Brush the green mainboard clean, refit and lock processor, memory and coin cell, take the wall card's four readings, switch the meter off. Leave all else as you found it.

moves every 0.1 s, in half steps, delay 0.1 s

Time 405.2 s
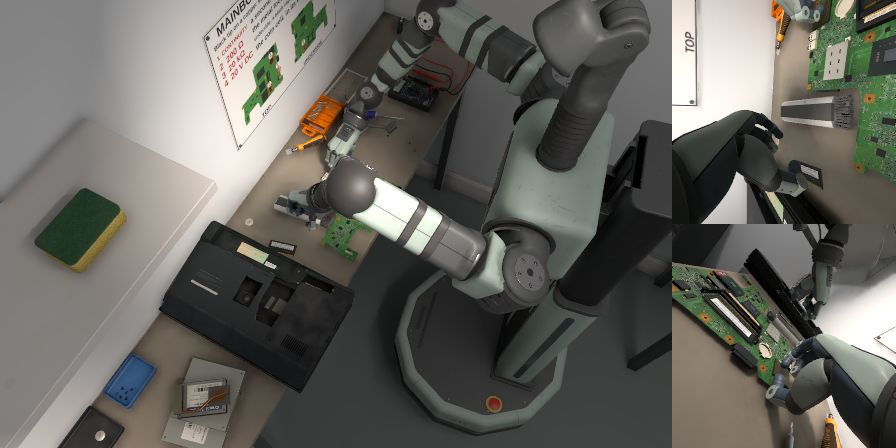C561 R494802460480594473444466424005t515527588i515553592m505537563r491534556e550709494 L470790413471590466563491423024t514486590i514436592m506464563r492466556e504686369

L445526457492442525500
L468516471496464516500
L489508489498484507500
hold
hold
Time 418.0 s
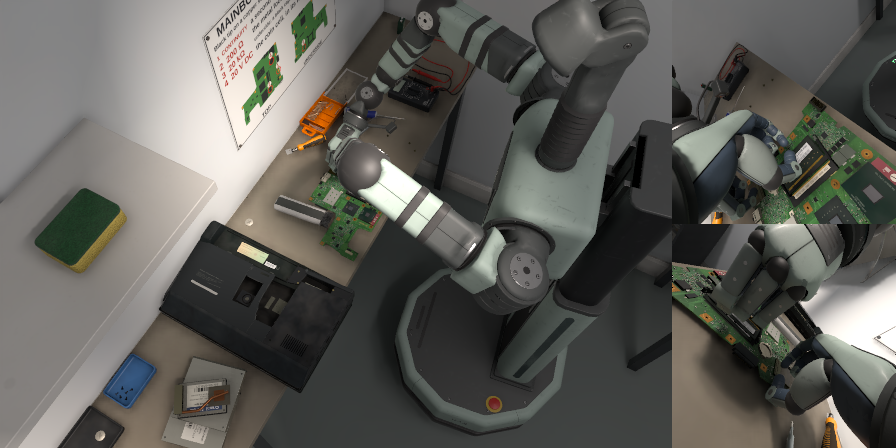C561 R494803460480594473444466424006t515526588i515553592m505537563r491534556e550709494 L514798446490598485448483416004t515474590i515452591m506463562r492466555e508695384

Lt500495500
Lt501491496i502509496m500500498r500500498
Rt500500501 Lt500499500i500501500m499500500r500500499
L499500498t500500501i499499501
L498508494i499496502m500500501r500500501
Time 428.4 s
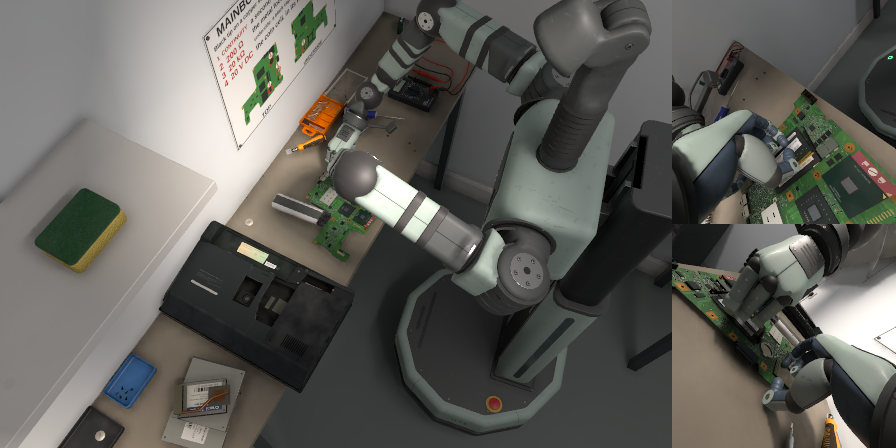C561 R494802460480594473444466424010t515522588i515553592m505537563r491534556e550710494 L510801441491599486449483416000t514470591i515452592m505463563r492466556e506696381

hold
Rt499496502
Rt499495502
hold
Rt499494503
Rt499496502 Li499497502
Rt499495502
hold
Rt499496502
Rt499495502
hold
Rt499494503
Rt499495502
Li499497502
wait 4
Rt500496502
hold
hold
Rt499495502
Rt499496502 Li499496503
Rt499495503
Rt499495502
Rt499494503
Rt499495502 L501502498
L499494498
L501486498
L501478498
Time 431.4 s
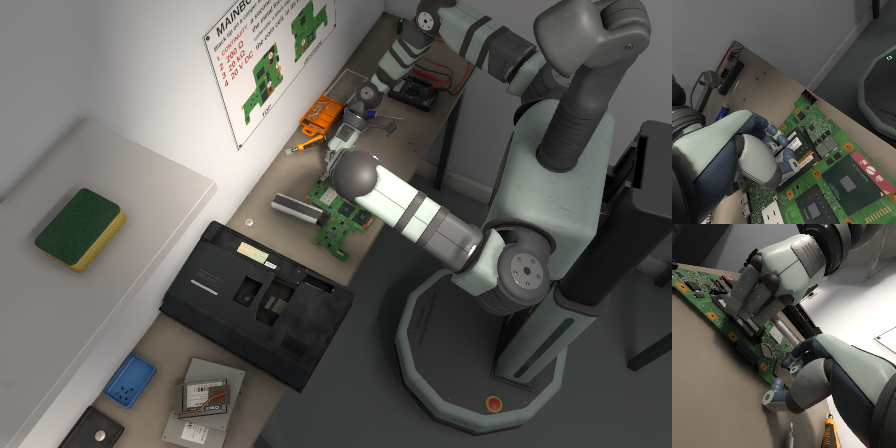C561 R494802460480594473444466424011t514521588i515553592m505537563r491534556e550710494 L510800440491598485449483416001t514470591i515449594m505463563r492466556e506696381

L501480498i500502498
Li501503498
hold
L500498500i500502499
Li500501499
Rt500495502
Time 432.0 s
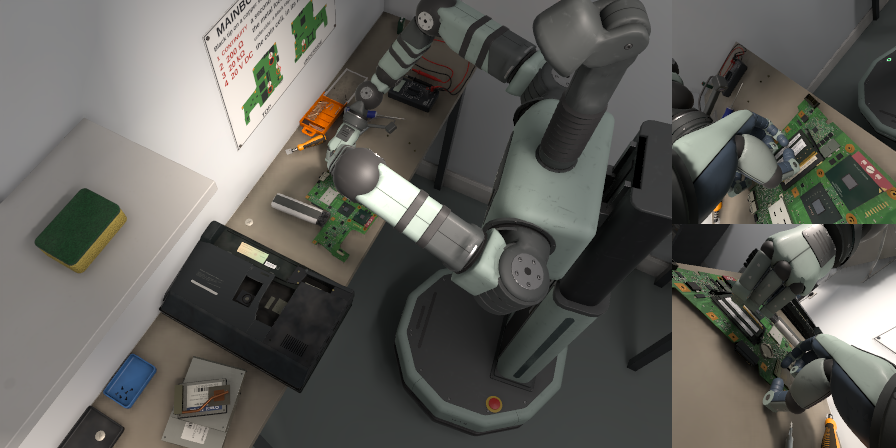C561 R494802460480594473444466424011t514521588i515553592m505537563r491534556e550709494 L510797440491598485449483416000t514470591i515451592m505463563r492466556e507693381

hold
L499500498501500498500t500502500i500498500
L496502493511504493500t500505500i499495500
L491504488520508489500t500509501i499492500e466530457
L488506487525510485500t500511500i499490500
Rt501495502 L489506489524508483500t499511500i499489500
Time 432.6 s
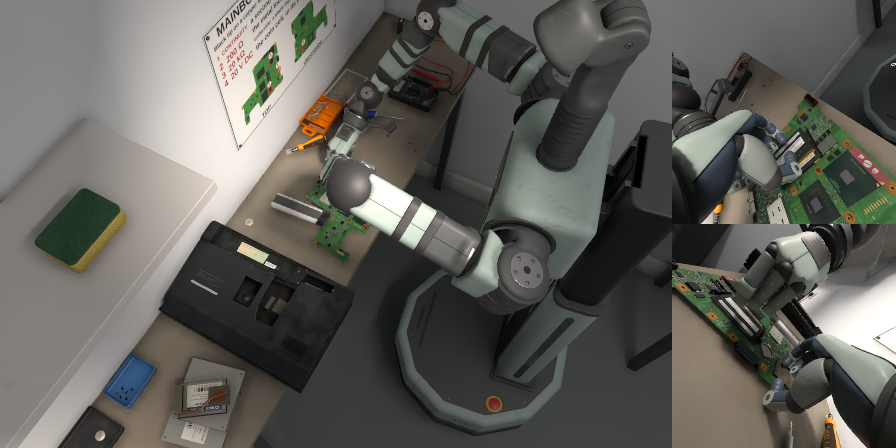C561 R494802460480594473444466424011t514521588i515553592m505537563r491534556e550709494 L509798440496600495445494417009t514476591i515445592m505463563r492466556e503696376

L494504491515506488500t499512501i499489500
Lt498508500i499492500
L502500499502500499500
hold
Lt501501500
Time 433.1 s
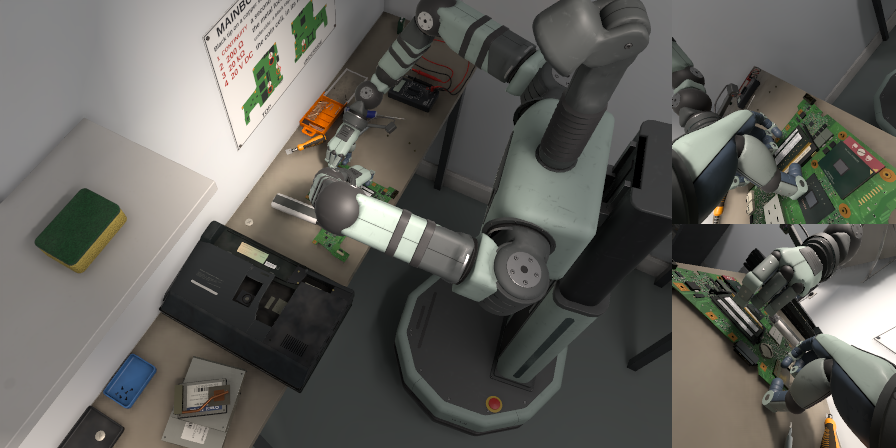C561 R493802460480594473444466424011t515521588i515553592m505537563r491534556e550709494 L508799439503600504442505419028t512489591i513433592m505463563r492466556e499701370

Lt501501500
hold
hold
hold
hold
hold
hold
hold
Rt500496502
hold
hold
hold
hold
hold
hold
Rt500495502
hold
Rt499494503
Rt500496502
hold
hold
hold
hold
Rt500495502
Rt500496502
Rt500495502
Rt500496502
hold
hold
Rt500495502
Rt500496502
Rt500495502
hold
Rt500496502
Rt500495502
Rt500496502
hold
hold
hold
Rt500494503
Rt500495502
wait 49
L501508498
L503516495
L503518495
L501514498
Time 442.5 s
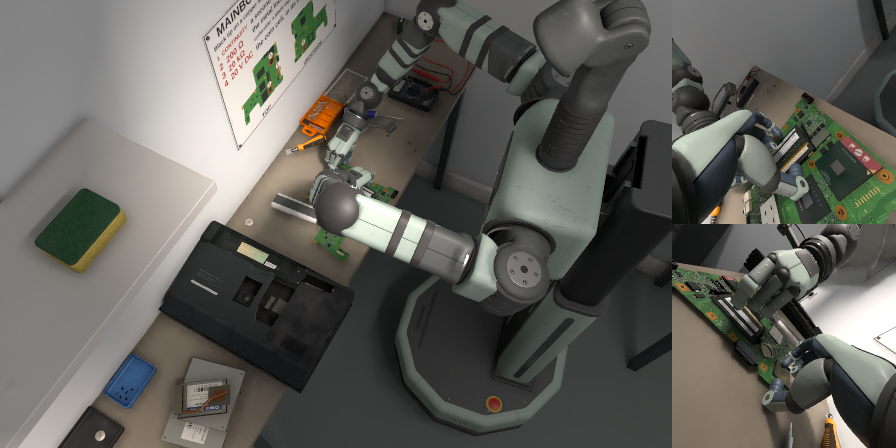C561 R494802460480594473444466424011t514521588i515553592m505537563r491534556e550709494 L509800438503600504442505419029t513489591i513432592m505463563r492466556e499702370

L501508498
hold
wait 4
L500500500t500499500i500501500
Lt500495500i500504500
Rt501496502 Lt500494500i500505500
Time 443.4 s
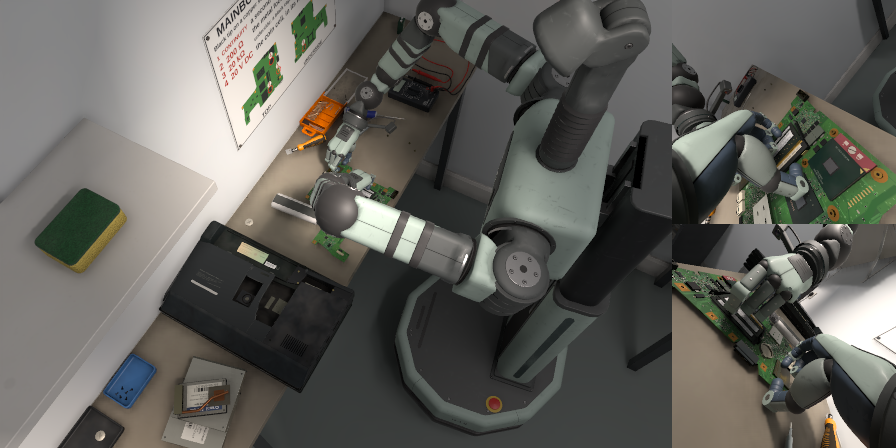C561 R494802460480594473444466424011t514521588i515553592m505537563r491534556e550709494 L509802438503600505442506419029t513489591i513433592m505463563r492466556e498704370

Li500505500
Li500504500
Lt500501499i500502499
Rt500494503 Lt500498499i501505499m500500498r500500498
Rt500495502 Lt500497499i501505498m500500497
Lt500495499i501507498r500500497
Lt501494499i501507498m500500497
Lt501493499i501508498m500500497r500500498
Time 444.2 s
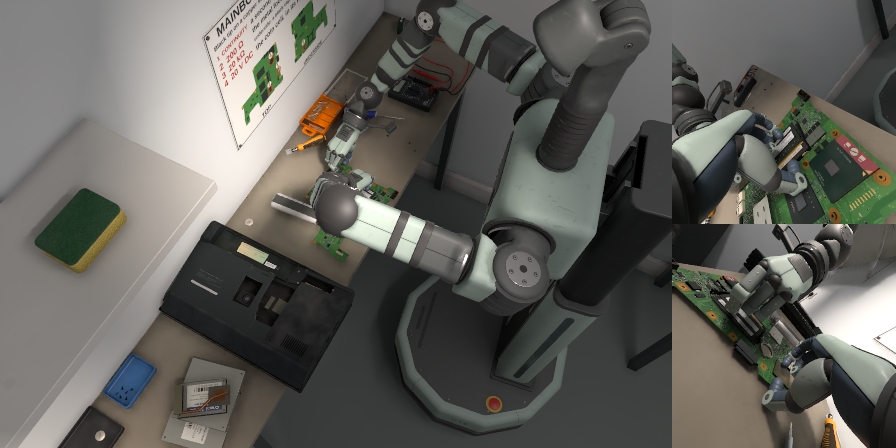C561 R494802460480594473444466424011t515521588i515553592m505537563r491534556e550709494 L509802438503600504442506419023t513485590i514437591m505463560r492466553e498704370

Lt501492498i501509497r500500498
Lm500500498
Lt501491498i502510497m500500498r500499498
Lt501490498i502511497
Li502512496m500500498r500499498
Lt501488497i502513496
Rt499496502 Li502513495m500499498r500499498
Lt501487497i502514495
Lt501486496
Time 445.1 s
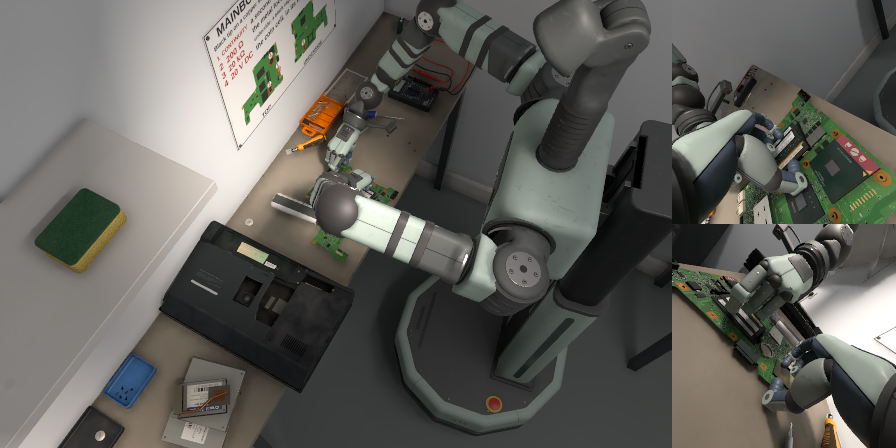C561 R494802460480594473444466424011t515521588i515553592m505537563r491534556e550709494 L509802438503600504442506419023t513485591i514437592m505462554r492464548e498704370

Rt499495502 Lm500500499
Lr500500499
Rt499496502
hold
Rt499495502
hold
Rt500496502
Rt500495502
Rt500496502
hold
Rt499494503
Rt499496502
Rt499495502
Rt499496502
Lt501488497i501512495
Rt499494503 Lt501495499i501505498
Rt499495502 Lt500501500i501500500
Li500499500
Rt500496502 Li500499500
Lt500502500i500498500
Lt500503500i500497500
Rt500495502 Lt499504500i499495500
Rt500496502 Lt499502500
Rt500495503 Lt500501500i499496501
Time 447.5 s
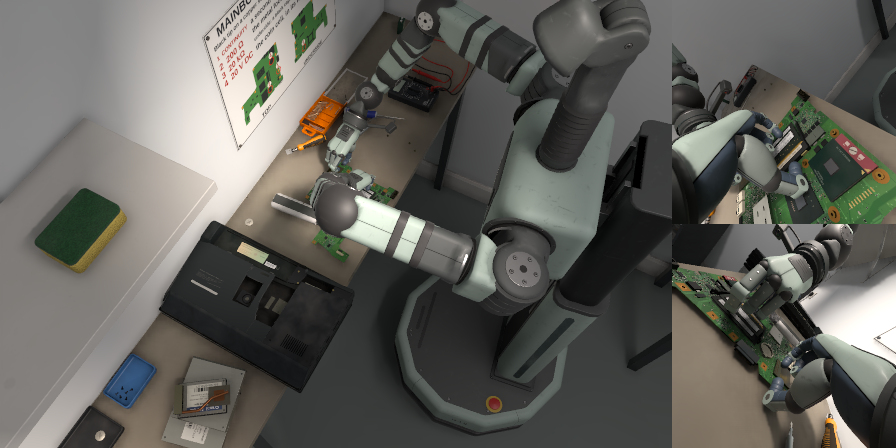C561 R494802460480594473444466424010t515522588i515553592m505537563r491534556e550709494 L509802438503600504442506419028t513488591i514434591m505462553r492464547e498704370

Rt500495502
Rt499494503
Rt500496502 Li500499500
Rt500495502
hold
Rt500496502 Li500501500
hold
L499490498
L498474499
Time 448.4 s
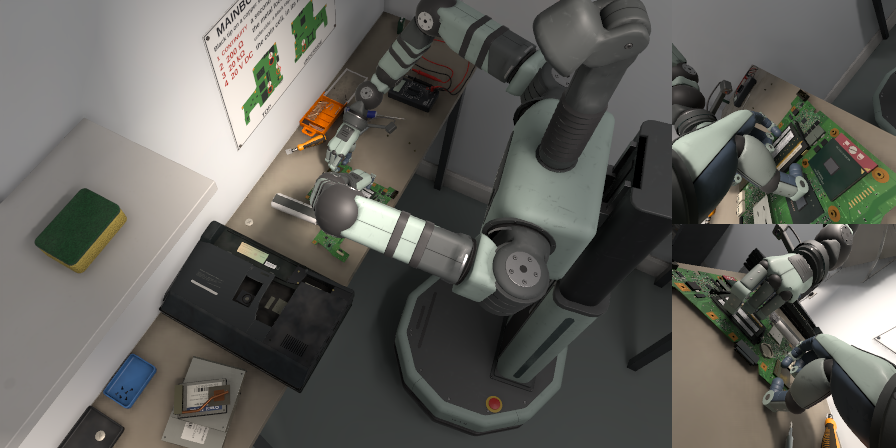C561 R494802460480594473444466424010t514522588i515553592m505537563r491534556e550709494 L509802438503600504442506419030t513489591i513431592m505462553r492464547e498704370

Rt500495502 L490460503499500502500m500501503r500501503
Rt500494503 L481454507495500503500i500501500m500500505r500502505
Rt500496502 L474452511495500503500m500500505r500502505
Rt500496502 L472454512495500503500m500500505r500501505
L481468507m500500504r500500504
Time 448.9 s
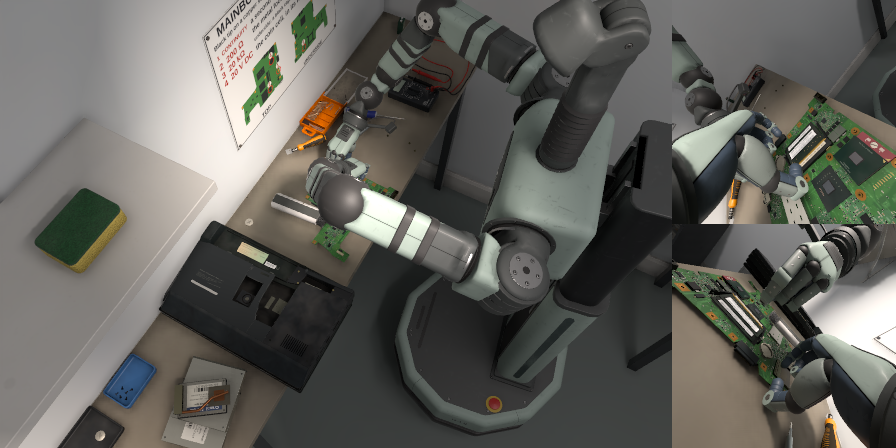C561 R494802460480594473444466424011t514521588i515553592m505537563r491534556e550709494 L504792440501600502442502419030t513489591i513432592m505463558r492466552e500697370

L492486502m500501504
hold
Rt500495502 Lm500500501r500500501
Rt500496502
Rt500495503
Rt500495502
Rt500494503
Rt500496502
Rt500495502
hold
Rt500496502
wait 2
Rt500495502
hold
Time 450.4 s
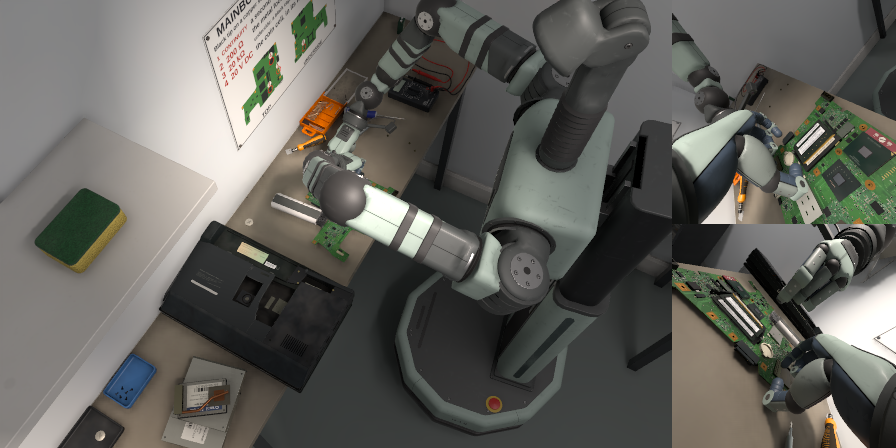C561 R493802460480594473444466424011t515521588i515553592m505537563r491534556e550709494 L502789441500600500442501419029t513489591i513432592m505463562r492466555e501694370

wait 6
Rt501496502
hold
hold
hold
Rt500495502
Rt500494503
Rt500496502
Rt500496502
hold
Rt500495502
hold
Rt500496502
Rt500496502
hold
hold
Rt500494503
Rt500496502
hold
hold
Rt500495502
Rt500496502
Rt500495503
Rt500495502
Rt499494503
Rt500496502
Rt500496502
hold
hold
hold
hold
Rt500495502
Rt500496502
hold
hold
Rt500495503
Rt500495502
Rt500494503
Rt500496502
Rt500495502
Rt500496502
hold
hold
Rt500495502
hold
Rt500496502
hold
hold
Rt500495502
hold
hold
Rt500494503
Rt501496502
hold
hold
hold
Rt500496502
Rt500495503
Rt500495502
Rt500494503
Rt500496502
Rt500495502
Rt500496502
hold
hold
hold
Rt500495502
Rt500496502
Rt500495502
Rt500496502
hold
hold
hold
Rt499494503
Rt500496502
hold
Rt500496502
Rt500495502
Rt500496502
Lt500497500i500503500
Rt500494503 Lt500494500i500505500
Rt500496502 Li501505500
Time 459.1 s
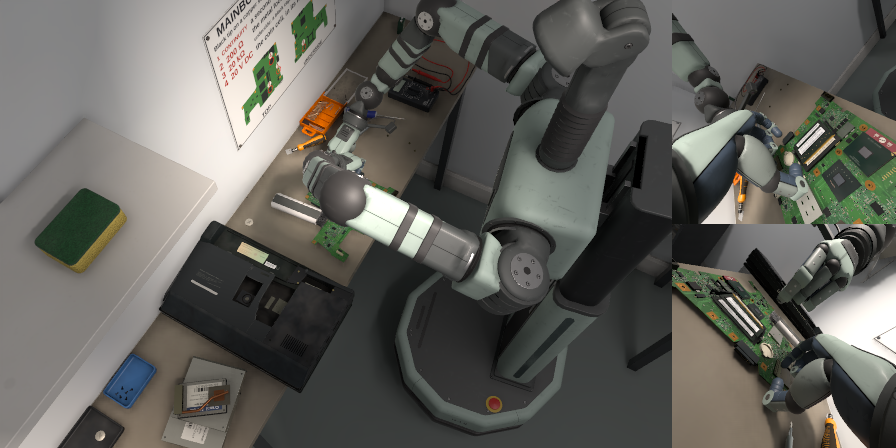C561 R494802460480594473444466424011t514521588i515553592m505537563r491534556e550709494 L502789441500600501442501419029t513489591i513433592m505463562r492466555e501694370

Li501505500
Li501505500
Rt500495502 Lt501499500i501505500
Rt500496502 Lt500499500i500505500
Rt500495503 Lt500497500i500505500
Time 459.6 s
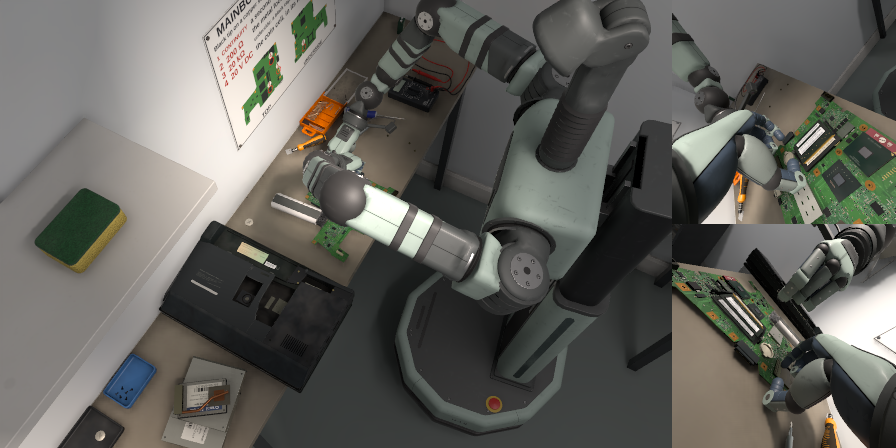C561 R494802460480594473444466424011t514521588i515553592m505537563r491534556e550709494 L502789441500600500442501419019t513483591i514441592m505463562r492466555e501694370

Rt500495502 Lt500496500i500505500
Rt500496502 Lt501496500i501505500
Lt501496500i501505500
Rt500494503 Lt501496500i501505500
Rt500495502 Lt500496500
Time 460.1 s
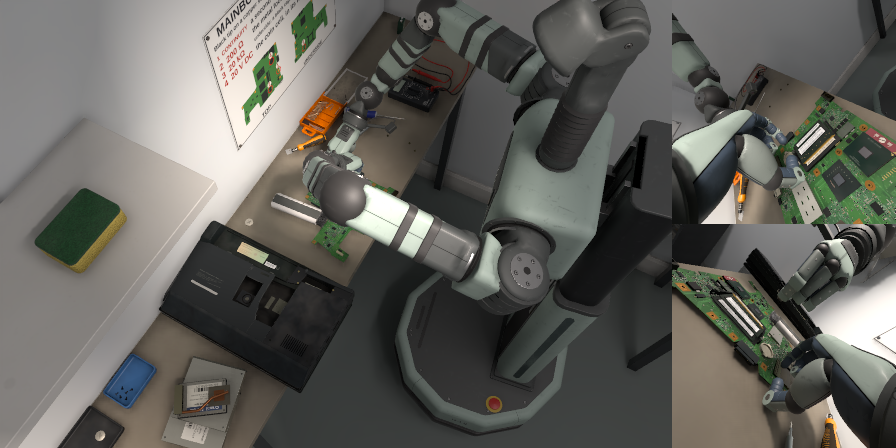C561 R494802460480594473444466424011t514521588i515553592m505537563r491534556e550709494 L502789441500600501442501419010t514479591i515448592m505463562r492466555e501694370

Lt500496500
Lt500496500
Lt500496500
Lt500496499
Lt500500499i500502499
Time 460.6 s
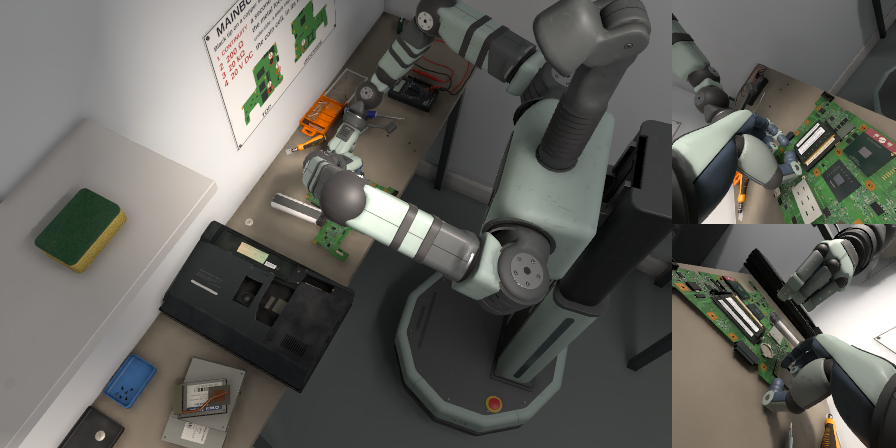C561 R494802460480594473444466424011t514521588i515553592m505537563r491534556e550709494 L502789441500600501442501419003t514473591i516452592m505463562r492466555e501694370

Lt501494496i501507496m500500499r500500499
Lt500499500i499500500m500500501r499500500
Lt500497499i500502499m499500500r500500499
Lt500500502i499496502m500500501r500500501
L502502499t500500501
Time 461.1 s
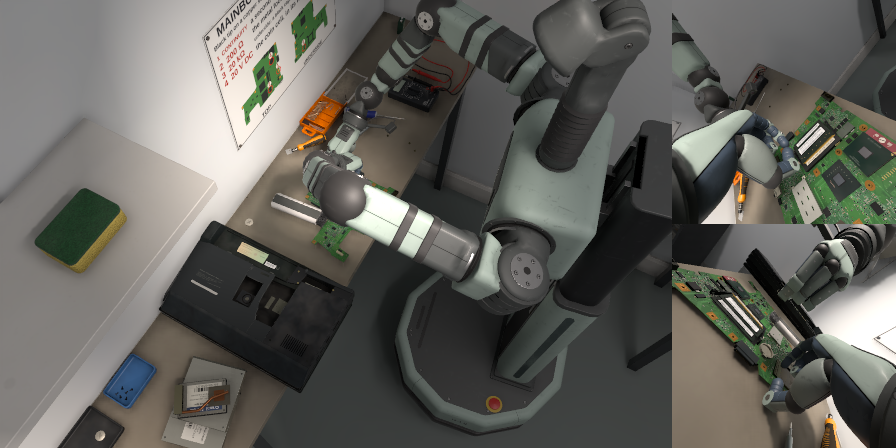C561 R494802460480594473444466424011t514521588i515553592m505537563r491534556e550709494 L502789441500600501442501419000t515469589i516454591m505463562r491466555e501694370

L508510500
L513518501
L516522500502502499500
L516524500
L515524500501500498500
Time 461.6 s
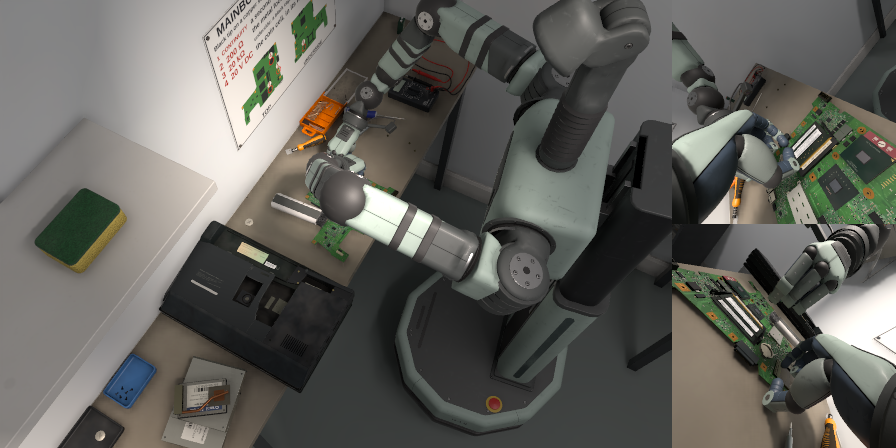C561 R494802460480594473444466424011t514521588i515553592m505537563r491534556e550709494 L505792441500600501441501419000t515469590i515452592m506463563r492466556e501696371

L515522500501500498500
L514522498
L512520499502502499500
L508512500
Rt501496502 L504504499502500499500
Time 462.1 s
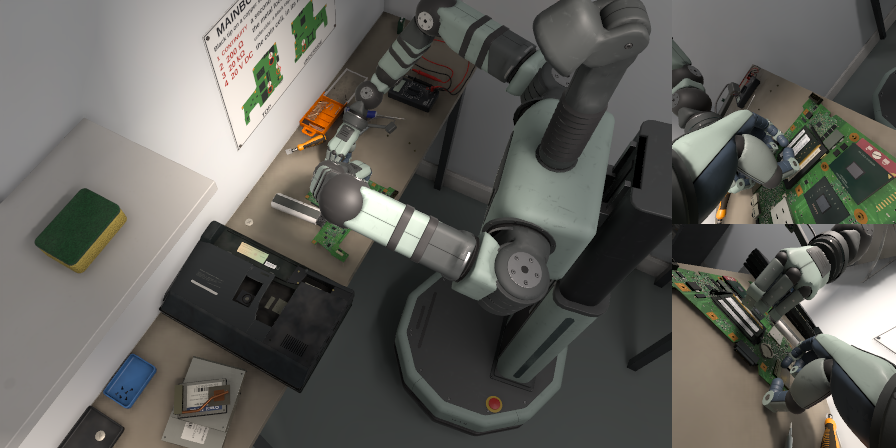C561 R494802460480594473444466424011t514521588i515553592m505537563r491534556e550709494 L508798441502600502441503420000t515469590i515452592m506463563r492466556e500701373

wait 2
Rt500495502
hold
Rt500496502
Rt500495502 L498498501
Rt500496502
hold
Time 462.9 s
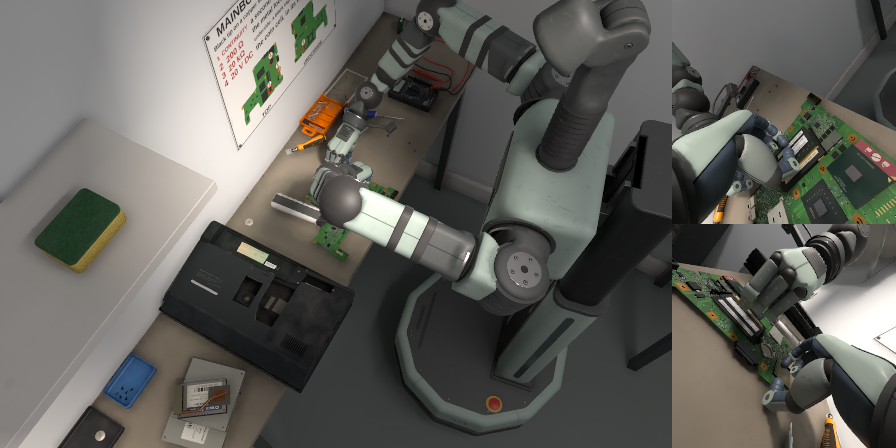C561 R494802460480594473444466424011t515521588i515553592m505537563r491534556e550709494 L508799441502600503441504420000t515469590i515452592m506463563r492466556e500701373

hold
hold
L501506498
L501512498
L501514498
Rt500495502 L499512498
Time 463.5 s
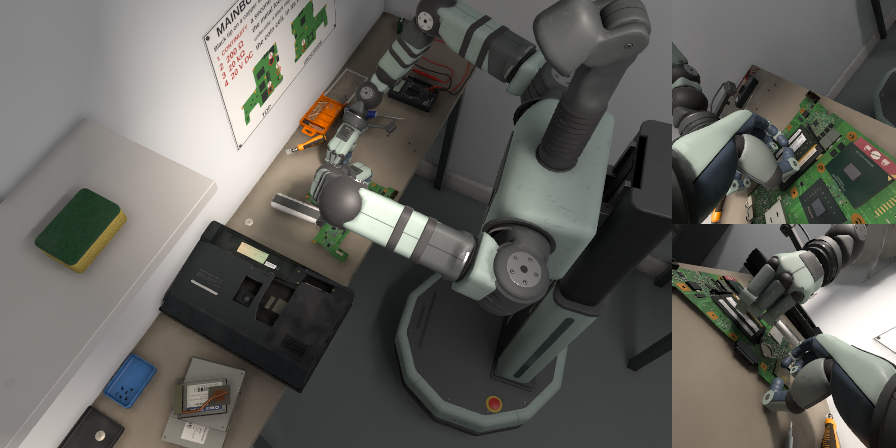C561 R494802460480594473444466424011t515521588i515553592m505537563r491534556e550709494 L508800441502600503441504420000t515469590i515452592m506463563r492466556e500702373

Rt500496502 L499510498
L500506500
L501506498
L501506498
Rt500495502 Li500500501
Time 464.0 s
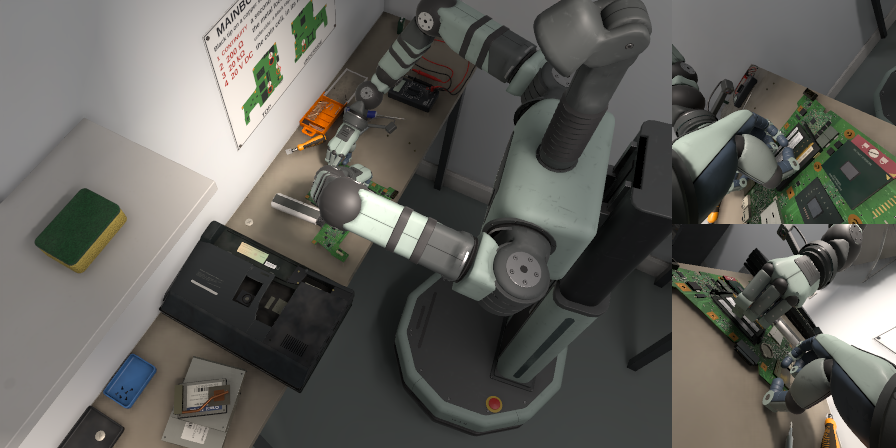C561 R494802460480594473444466424011t514521588i515553592m505537563r491534556e550710494 L508801441502600503441504420000t515469590i515452591m506463563r492466556e500704374

Rt501496502 Lt500501501
Rt500495503
Rt500495502
Rt501496502 Lt500501502
hold
L499508498i499499502
Rt500496502 Lt499501502
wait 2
L501510496
Rt500494503 Lt499502502i499498502
Rt501495502
hold
Rt501496501 L499498496
L499482496498500501500
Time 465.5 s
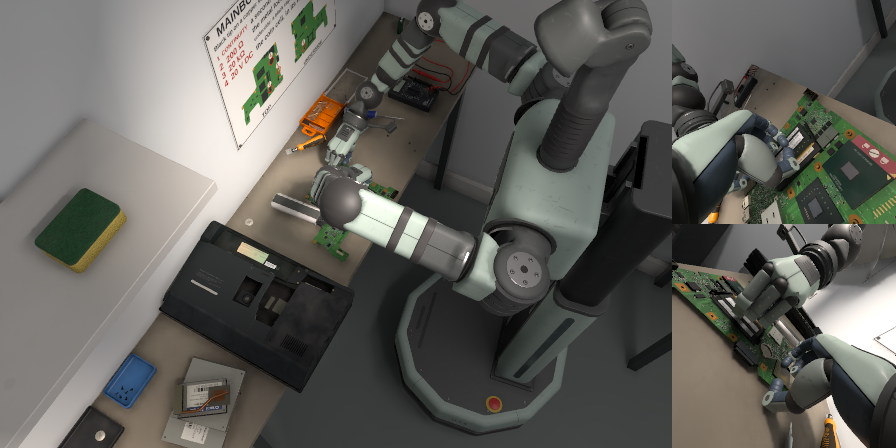C561 R494802460480594473444466424011t514521588i515553592m505537563r491534556e550710494 L508801442502600504441504420000t515468590i515453592m506463563r492466556e500704374

L491464496
L481450497499500502500t500500499i500500499
L474450497497500503500t500499498
Rt500496502 L472454495497500503500i500501499
L481470497496500501500
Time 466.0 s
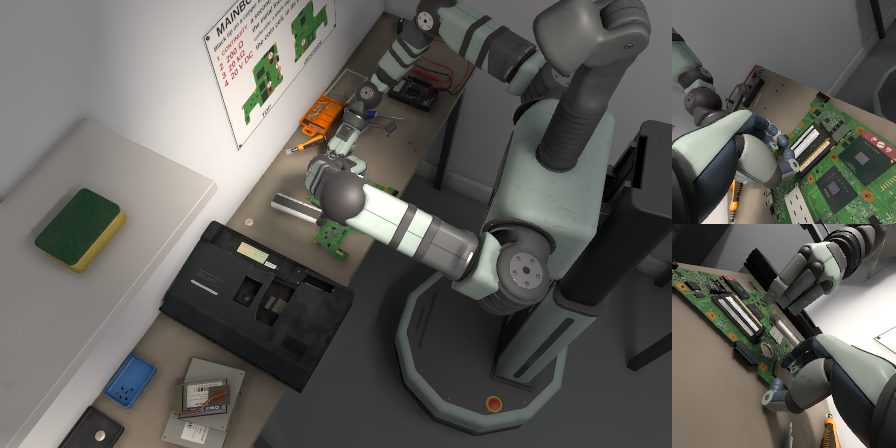C561 R494802460480594473444466424011t515521588i515553592m505537563r491534556e550709494 L504791441500600501441501420000t514469591i515451592m506463563r492466556e501697372

L493486498
hold
L501500498
hold
Rt499496502
hold
L501502498
hold
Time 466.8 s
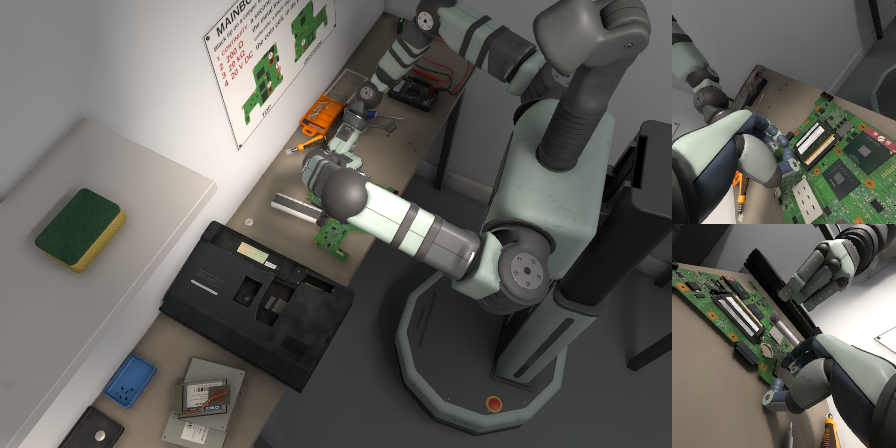C561 R494802460480594473444466424011t514521588i515553592m505537563r491534556e550709494 L502789441500600500441500419000t514469590i515452592m506463563r492466556e501694371

hold
hold
hold
Rt500496502
hold
hold
hold
hold
hold
hold
hold
Rt501496502
hold
Rt500494503
Rt500495503
Rt501495502
hold
hold
Rt500496502
hold
hold
hold
hold
hold
hold
hold
hold
hold
hold
hold
hold
Rt500494503
Rt500496502
hold
hold
hold
hold
hold
Rt500495502
hold
Rt500496502
hold
hold
Rt500494503
Rt500496502
hold
hold
Rt500495502
Rt500496502
hold
Rt499494503
Rt500496502
hold
Rt500496502
Rt500494503
Rt500495502
hold
hold
hold
hold
hold
hold
hold
hold
hold
hold
hold
hold
hold
hold
hold
hold
hold
hold
hold
hold
hold
hold
hold
Rt501496502
hold
hold
hold
Rt500494503
Rt500495502
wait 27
Rt500496501
hold
hold
Rt499496502
hold
hold
hold
hold
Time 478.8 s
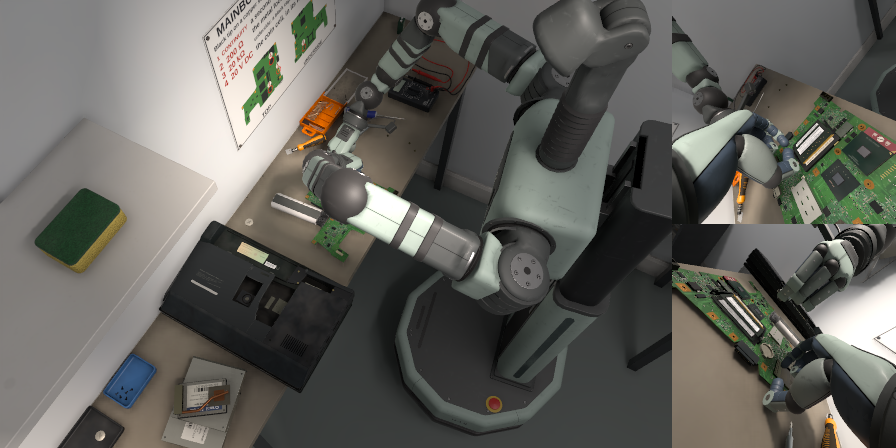C561 R494802460480594473444466424011t514521588i515553592m505537563r491534556e550709494 L502789440500600500441500419000t514469590i515452592m506463563r492466556e501694371

Rt500496502
Lt500501500i500499499
R505492497499506498500t500495502 L478498494501492504500t500504500i499496499
R509472494499516496500t500496502 L446496485503480510500t500508500i499492499e491500473
R513462486500532494500t500499501 L417492475504468515500t500510500i499490500
R519468478503548489500t500506501 L398490467505460519500t500510500i499491500
R524478473503556487500t501507500 L389492465503458520500
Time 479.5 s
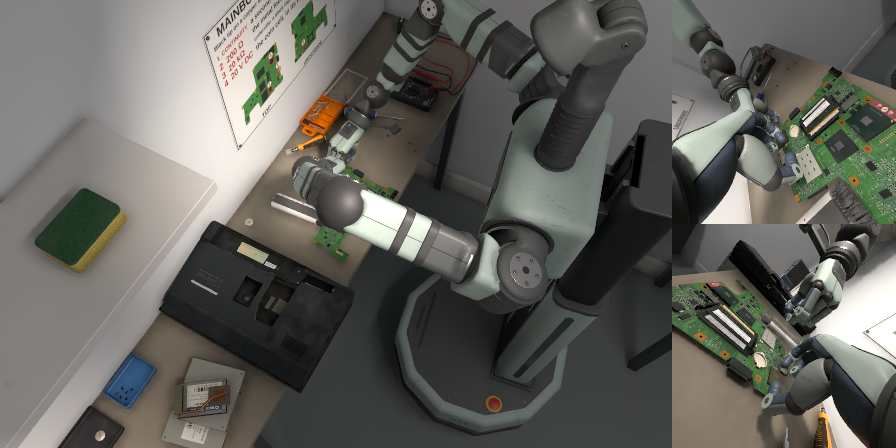C561 R495797458479595476431469435014t514518590i515553592m505537563r491534556e551702494 L489788438492600501455498411012t514477590i514443591m506463563r492466556e500693367

R522482473502558485500 L385498466503456520500
R520484476502560485500t500504499 L384508469503456520500
R520482476504560484500t500503499 L384514469504456522500
R520484476504558484500t500502500e481456453 L388520470504458522500
R519484476504556484500t500501501 L392522469503458520500
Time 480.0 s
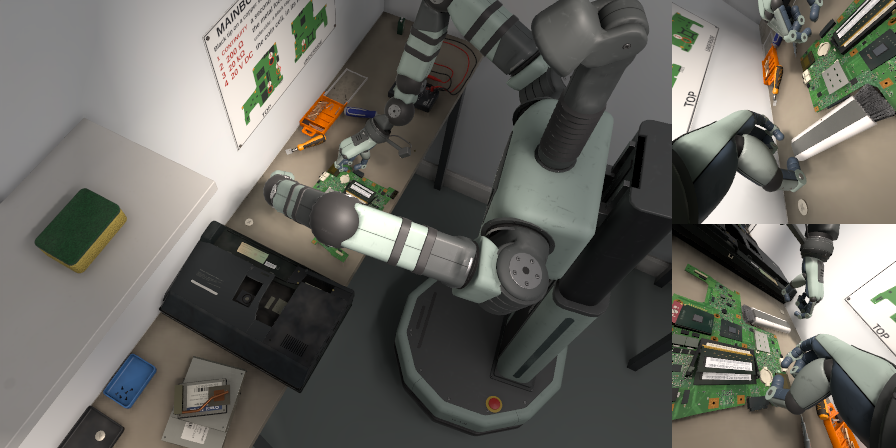C561 R501793452484598489404482480006t515526589i515553592m505537563r491534556e552689489 L458789430474597498494496400019t514482590i514439591m505463563r492466556e497696361

R519486478503556487500t500500501 L405524471503464518500
R518486481503554487500 L426520478502472514500
R518484483505552486500 L446512485503480512500
R518484483505554486500 L473506493502488508500
R518484481505556486500
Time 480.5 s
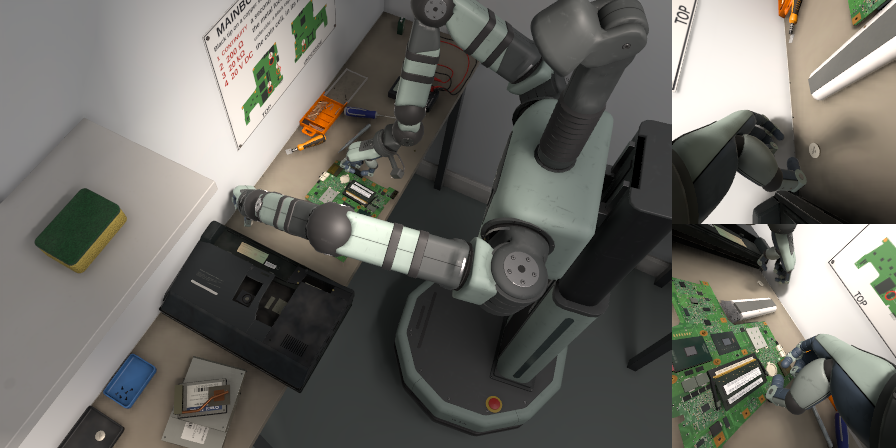C561 R506789447492600497404493527005t515527590i515553592m505537563r491534556e543678466 L436794424464593492521500402019t514482590i514439591m505463563r492466556e496705362

R516484483505554488500
R515486488504546491500
R511492493501528496500 L502498501
hold
R502500501500502500500
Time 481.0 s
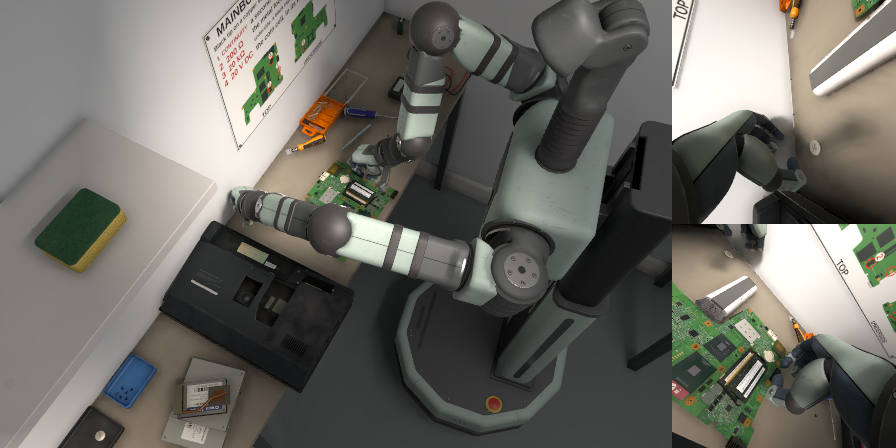C561 R509786443499600500419500559005t515527590i515553592m505537563r491534556e541675445 L436794424463593492522500402019t514482590i514439591m505463563r492466556e496706363

R502500499
hold
hold
hold
L502496501
hold
